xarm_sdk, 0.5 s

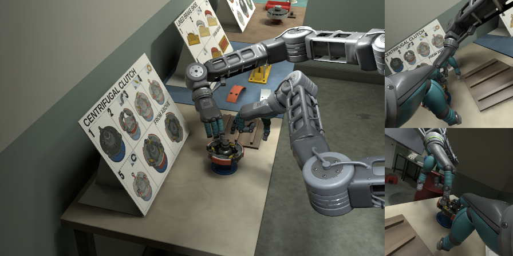R 495 -290 46, -22 33 -92, -6 94 35, 51, tips 16 2 125, 15 93 125, 6 44 74, -10 40 66. L 414 -263 87, 7 -11 -99, -96 27 -9, 56, tips 15 2 124, 15 -95 126, 6 -43 74, -10 -40 66. Base. Camera 656 793 802, -6 -84 -55, -100 7 1
right.set_servo_cartesian([494.6, -289.6, 45.8, 159.3, -11.0, -172.5])
right.set_gripper_position(454)
right.move_thumb(15.6, 1.9, 124.9)
right.move_index(15.0, 92.7, 125.2)
right.move_middle(6.3, 43.5, 74.1)
right.move_ring(-9.8, 40.3, 66.1)
left.set_servo_cartesian([413.8, -263.2, 86.7, -174.6, -4.7, -106.4])
left.set_gripper_position(494)
left.move_thumb(15.2, 1.7, 124.0)
left.move_index(15.2, -94.8, 125.7)
left.move_middle(6.2, -43.5, 74.4)
left.move_ring(-9.8, -40.2, 66.1)
base.move(0.0, 0.0, 0.0)

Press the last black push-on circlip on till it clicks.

right.set_servo_cartesian([496.3, -290.7, 46.0, 160.9, -7.9, -173.0])
right.move_thumb(15.6, 1.7, 124.9)
right.move_index(15.5, 92.0, 125.3)
right.move_middle(6.3, 43.6, 74.8)
right.move_ring(-9.8, 40.3, 66.2)
left.set_servo_cartesian([413.7, -263.2, 86.7, -174.6, -4.7, -106.4])
left.set_gripper_position(495)
left.move_thumb(15.3, 1.7, 124.0)
left.move_middle(6.3, -43.5, 74.5)
left.move_ring(-9.8, -40.2, 65.8)
base.move(0.1, 0.0, 0.0)
